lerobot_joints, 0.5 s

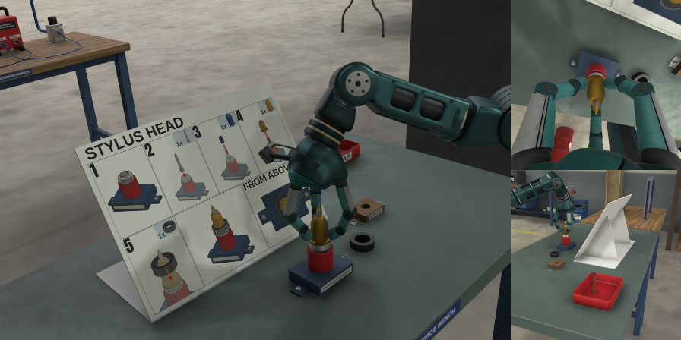R joints -41 40 72 22 -78 148, 475 402 957, 0 0 -100, -25 -97 0, 29, tips 0 -23 152, 20 11 151, -20 11 151. Torso joints 724. Camera -39 997 1448, 67 -60 -43, -69 -71 -8
{"j1.pos": -41.4, "j2.pos": 40.5, "j3.pos": 71.9, "j4.pos": 21.6, "j5.pos": -78.3, "j6.pos": 148.4, "grip.pos": 20, "thumb_x.pos": 0.0, "thumb_y.pos": -23.2, "thumb_z.pos": 151.5, "index_x.pos": 19.9, "index_y.pos": 11.5, "index_z.pos": 151.1, "middle_x.pos": -19.8, "middle_y.pos": 11.5, "middle_z.pos": 151.3, "t1.pos": 723.7}

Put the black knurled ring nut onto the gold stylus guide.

{"j1.pos": -41.5, "j2.pos": 41.2, "j3.pos": 73.8, "j4.pos": 21.4, "j5.pos": -80.7, "j6.pos": 149.4, "grip.pos": 39, "thumb_x.pos": 0.0, "thumb_y.pos": -39.0, "thumb_z.pos": 152.2, "index_x.pos": 33.7, "index_y.pos": 19.7, "index_z.pos": 152.0, "middle_x.pos": -33.7, "middle_y.pos": 19.7, "middle_z.pos": 152.1, "t1.pos": 723.7}
